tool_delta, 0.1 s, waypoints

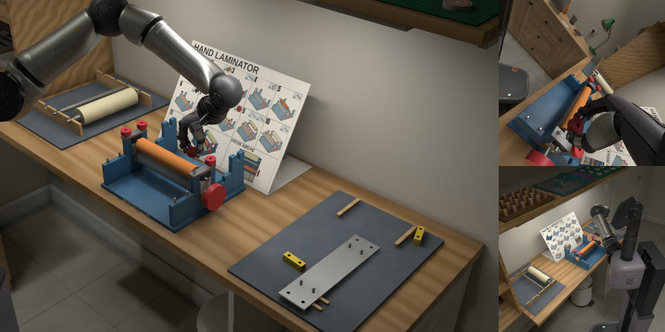R -111 731 1206, 0 100 0, -70 1 71, 20, tips 13 23 104, 20 55 105, 5 55 105, -8 36 47. Base. Camera 1779, 1 54 84, 100 -2 0

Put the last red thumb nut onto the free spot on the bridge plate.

R499499516500500500485t502516495i498490497m500493498r500500500 B501501500
